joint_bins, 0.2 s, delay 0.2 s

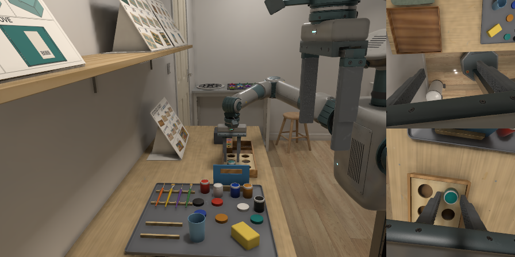R joints 114 74 -116 126 -86 84 -33, 454 -407 77, 0 0 -100, 99 -12 0, 47. L joints 164 55 -122 99 134 -115 42, 395 395 477, 0 0 -100, 0 -100 0, 128. Torso joints 605. Base. Camera 594 861 627, 3 -95 -30, -100 -2 -4

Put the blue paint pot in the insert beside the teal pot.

132 110 135 132 140 127 204 94 128 128 128 128 128 128 128 255 128 128 128 128
